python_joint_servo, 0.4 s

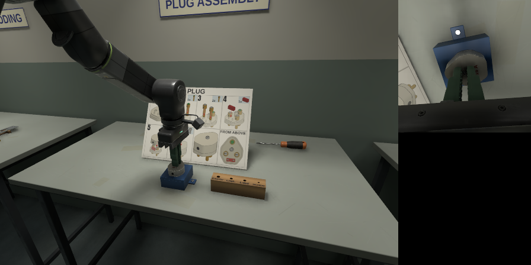R joints 3 51 72 0 57 89, 637 -98 74, 0 -1 -100, -100 3 0, 7. Torso joints 500. Base. Camera 130 -383 417, 86 34 -39, 36 -93 -3
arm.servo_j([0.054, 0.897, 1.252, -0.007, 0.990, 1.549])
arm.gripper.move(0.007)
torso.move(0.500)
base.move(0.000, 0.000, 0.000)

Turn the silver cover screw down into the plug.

arm.servo_j([0.057, 0.899, 1.247, 0.001, 0.997, 2.430])
arm.gripper.move(0.000)
